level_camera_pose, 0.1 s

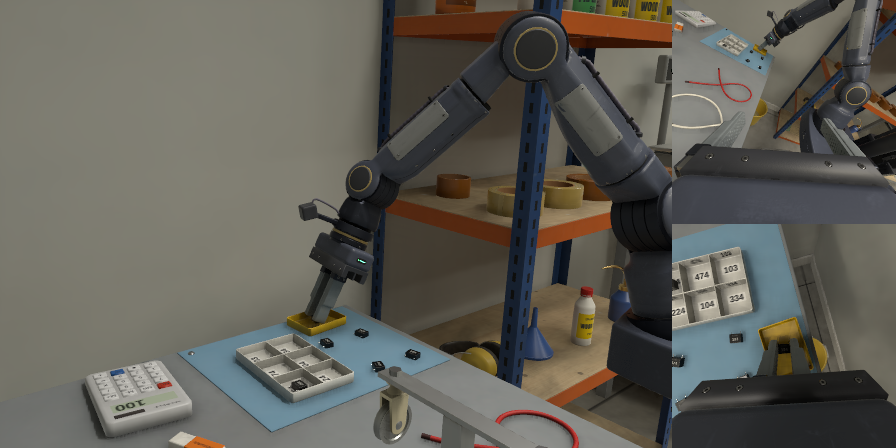R -21 391 943, -38 90 -21, -48 0 88, 17. L 472 194 526, -48 40 78, 67 -40 62, 110. Camera 414, 1 25 97, 100 -2 0
R495598486462590479452500588017 L618548381452540578567460562110

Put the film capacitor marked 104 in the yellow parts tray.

R495599486462590479452500588027
